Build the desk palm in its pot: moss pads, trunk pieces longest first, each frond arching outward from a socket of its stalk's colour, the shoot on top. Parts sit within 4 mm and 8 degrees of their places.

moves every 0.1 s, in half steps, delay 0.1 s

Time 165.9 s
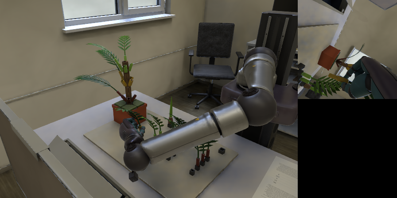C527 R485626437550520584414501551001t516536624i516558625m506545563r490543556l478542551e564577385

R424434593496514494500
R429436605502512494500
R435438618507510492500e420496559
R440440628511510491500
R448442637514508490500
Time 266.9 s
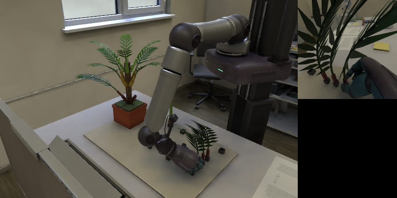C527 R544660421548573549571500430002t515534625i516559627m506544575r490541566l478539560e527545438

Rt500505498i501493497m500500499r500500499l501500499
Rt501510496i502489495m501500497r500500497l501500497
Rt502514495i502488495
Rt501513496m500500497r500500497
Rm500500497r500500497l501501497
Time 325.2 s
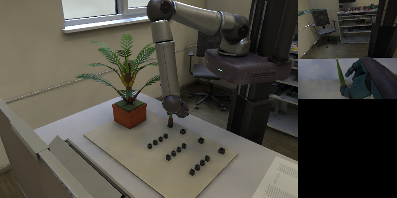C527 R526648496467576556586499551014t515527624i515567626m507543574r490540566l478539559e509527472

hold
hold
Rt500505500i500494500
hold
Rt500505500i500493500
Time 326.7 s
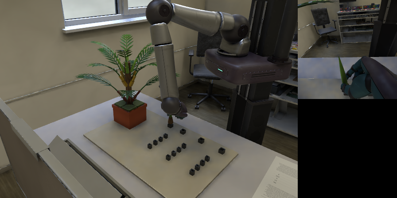C527 R526651497467576556586499552003t515533624i516557625m507544570r490540562l479540556e508530473

hold
Rm500500497r500501497l500501498
R501490503
R501476503
R502462501m500500497r500501498l500501498
R502452501
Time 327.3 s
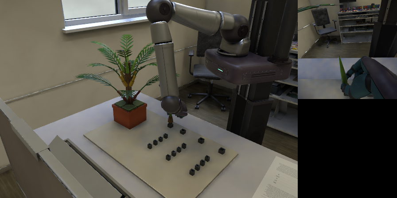C527 R526648497467576556586499552003t515533624i516557625m507544566r490541558l478541553e508527474

R501450496499504502500
R500454487500508506500m500501498r500501499l500500499
R500454475500516515500
R501450458499522523500
R499444445499530529500
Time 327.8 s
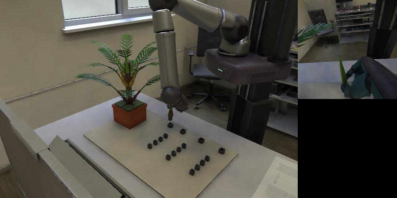C527 R525637493466574558589506545003t515533624i516557625m507545562r490542556l478542551e512517475

R495438437498538533500
R487428429495546536500
R479414422491554541500
R467400420486560544500e548410534
R457388423482564543500e554406549
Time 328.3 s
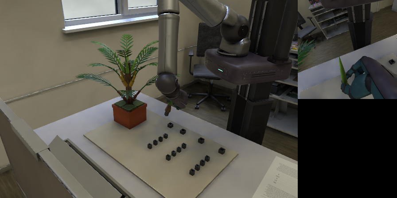C527 R522621478468568566594532512003t515533624i516557625m507545562r490542556l478542551e520501476

R446380432476568541500
R439376443471568537500
R435374454469568532500
R433376466468566528500
R433380481469566526500
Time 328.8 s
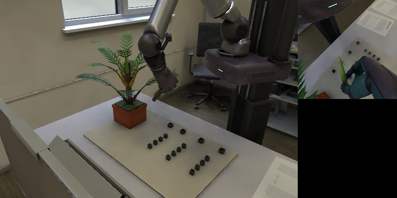C527 R510596465483574565575552460003t515533624i516557625m507545562r490542556l478542551e533482490

R435384494468566521500
R441388508469570517500
R446394525472572514500
R454402540474576509500
R461412557478578503500
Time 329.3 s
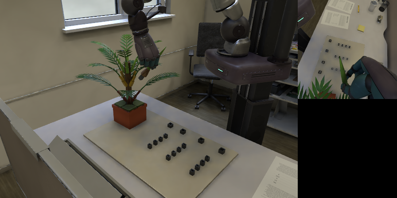C527 R498573466503586551536547419003t515533624i516557625m507545562r490542556l478542551e547472502

R467424571478580497500
R471438583479578493500
R471450591480578489500
R470462602479578487500
R465474610475576486500
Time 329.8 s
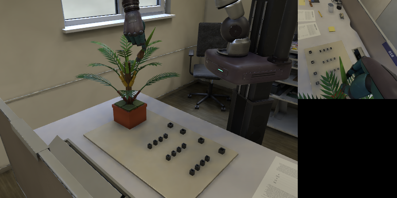C527 R492560482531591527486532406003t515533624i516557625m507545562r490542556l478542551e556469510

R456484616471576485500
R447496620467574485500
R436506620464572487500
R434518615462568488500
R435526603459566489500
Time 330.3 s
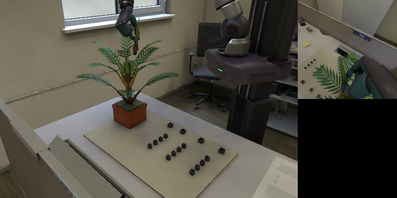C527 R481559505544588484440515421003t515533624i516557625m507545562r490542556l478542551e551474523

R443534585459558491500
R459536562462550494500
R475534540470538495500
R489526520478526497500
R498516508486514498500
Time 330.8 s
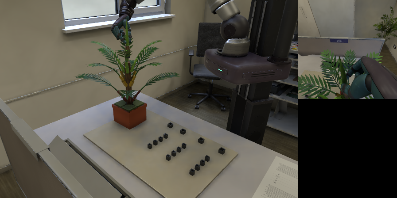C527 R471566517537577448417502444003t515533624i516557625m507545562r490542556l478542551e545482536

hold
hold
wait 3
R503498497
hold
hold
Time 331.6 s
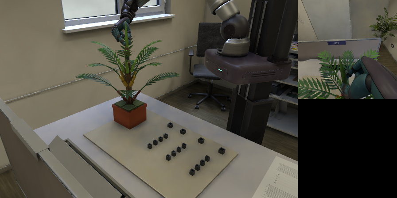C527 R471567516536575445416500446003t515533624i516557625m507545562r490542556l478542551e545483538

R504500495502500501500t502512497r499501499
R502500492
R504502489504500499500
R502502486504498499500
R502506488
R501508492
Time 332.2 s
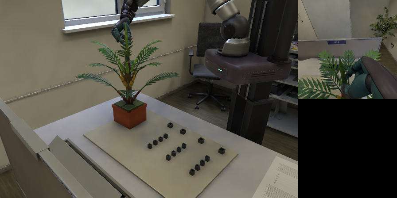C527 R471567515536576446416502446003t516533624i516557625m507545562r489543556l478542551e545482536

R501510496
R503510499
R503510499
R502510501
R502510501
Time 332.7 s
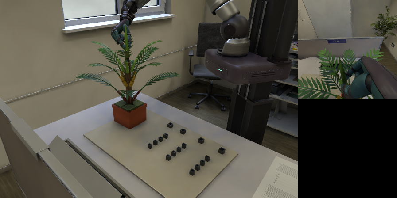C527 R471570514537576447416502445003t516533624i516557625m507545562r489543556l478542551e544483537

R502512501
R504512499
R504512499
R503512499
R503512499
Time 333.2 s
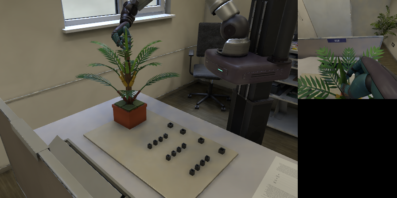C527 R471572514537576447416502445003t516533624i516557625m507545562r489543556l478542551e543484538

R503512499
R503510499
R503508499
hold
hold
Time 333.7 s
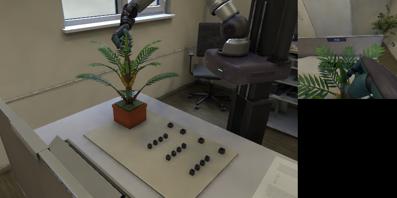C527 R471575514537576447416502445003t516533624i516557625m507545562r489543556l478542551e542485538

hold
Rt501509497i501492497
Rt500503499i500497499
Rt500499500i500501500
Rt500497500i500503500
Rt500495500i499505500
Rt500493500i499509500m500499505r500498504l501498502
Rt500496500i499507500m500499504r500499503l501497503
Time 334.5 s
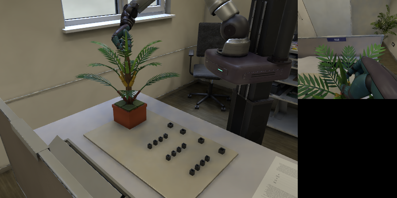C527 R471575514537576447416502445008t515530624i516561625m507545562r489543556l478542551e542485538

Rt500499500i500504500m499499508r500498507l500499504
R502496501m499500504r500500504l500499503
R498486508i500499500r500499503
R491474516m500500502r500500502l501500502
R486464523m500500502r500500502l501500502
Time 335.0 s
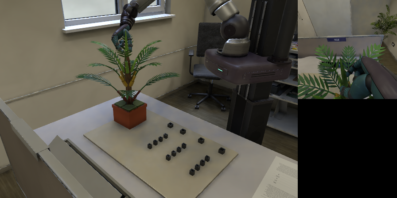C527 R471574514537576447416502445014t515527624i515568626m506543570r490541562l478539556e542485538

R483458526m500500502r500500502
R485450527m500500502r500500502l500500502
R483438526m500500502
R481420532m500500502l500500502
R476406536m500501502r500499501
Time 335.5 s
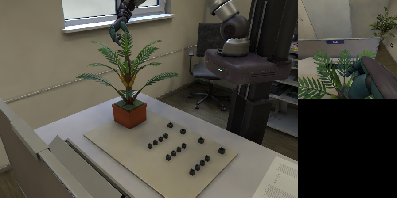C527 R467564520536576447416502445013t515527624i515567626m506543573r490541565l478539559e543485538

R474396542
R471392543
R471392543
R475398540501500498500
R479414533
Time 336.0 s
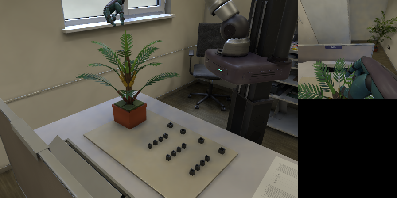C527 R460542529536577447416502445014t515527624i515567626m506544574r490540566l478539560e542486539

R486434525
R493460515
hold
R502494501
hold
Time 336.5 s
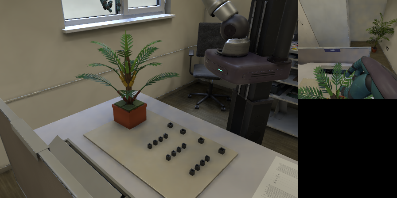C527 R457531534537576447416503446014t515527624i515567626m506544574r490540566l478539560e539489540

R503498499
hold
hold
hold
hold
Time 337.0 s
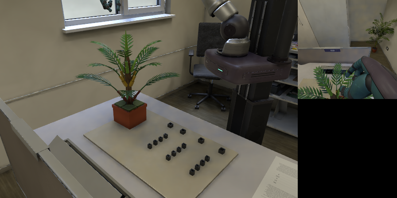C527 R457531534537576447416503445014t515527624i515567626m506544574r490540566l478539560e539489540

hold
hold
hold
hold
hold
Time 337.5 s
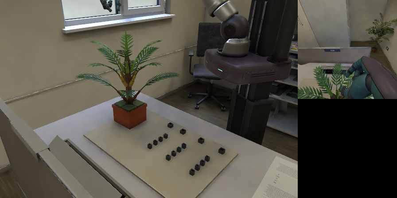C527 R457531534537576447416503445014t515527624i515567626m506544574r490540566l478539560e539489540

done
